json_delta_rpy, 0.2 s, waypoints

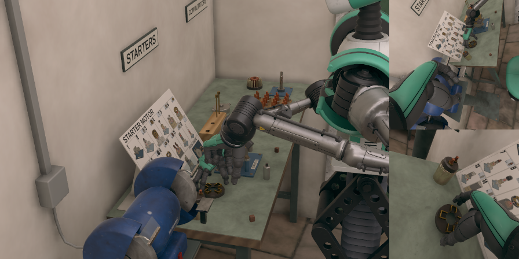R 449 -50 27, -1 0 -100, 64 77 0, 90, tips 14 -6 124, 24 99 126, 6 100 126, -10 40 66, -21 40 59. L 273 370 343, 0 -1 -100, -64 77 -1, 24, tips 15 -27 124, 23 -67 125, 6 -66 125, -10 -41 66, -21 -39 60. Base. Camera 2 1356 956, 30 -85 -44, -95 -31 -5

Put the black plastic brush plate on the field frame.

{"right": {"position": {"x": 0.4, "y": 0.0, "z": -12.0}, "rotation": {"roll": 0.0, "pitch": -0.2, "yaw": 0.0}, "thumb": {"thumb_x": 0.0, "thumb_y": 0.1, "thumb_z": 0.0}, "index": {"index_x": 0.0, "index_y": -0.6, "index_z": 0.0}, "middle": {"middle_x": 0.0, "middle_y": 0.2, "middle_z": 0.0}, "ring": {"ring_x": 0.0, "ring_y": 0.1, "ring_z": 0.1}, "little": {"little_x": 0.2, "little_y": 0.0, "little_z": 0.0}}, "left": {"grip": 0.26, "thumb": {"thumb_x": -0.2, "thumb_y": 0.1, "thumb_z": 0.0}, "index": {"index_x": 0.0, "index_y": -0.1, "index_z": 0.0}, "middle": {"middle_x": 0.0, "middle_y": -0.1, "middle_z": 0.0}, "little": {"little_x": 0.3, "little_y": 0.0, "little_z": 0.1}}, "base": {"forward": 0.1, "left": -0.1, "turn_left": 0.0}}
